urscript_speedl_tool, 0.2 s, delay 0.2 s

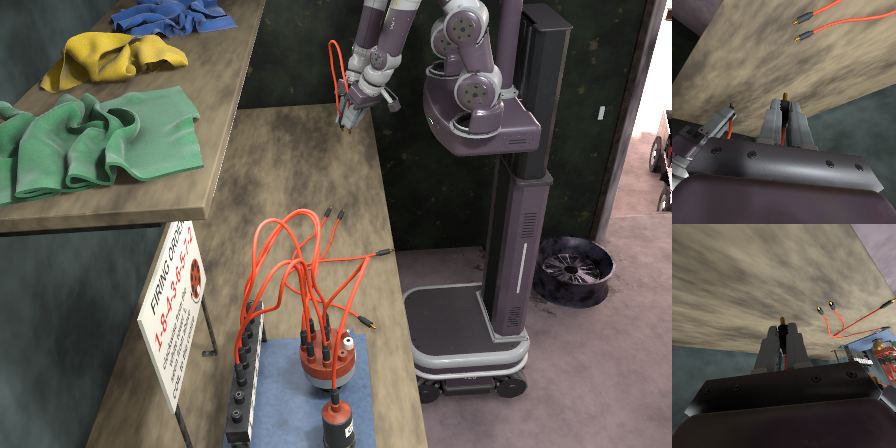R -28 819 1692, -34 85 -40, 73 -3 -69, 14. L -1 728 1495, -42 88 21, -71 -17 -69, 13. Base. Camera 1831, -3 58 81, 100 6 0

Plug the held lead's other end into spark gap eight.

speedl(in_tool([-0.085, 0.063, -0.094, 0.17, -0.12, 0.14]), a=5) # right
rq_move(254) # right
speedl(in_tool([0.077, 0.072, -0.009, 0.10, -0.21, -0.44]), a=5) # left
rq_move(255) # left
set_base([0.000, 0.000, 0.00])
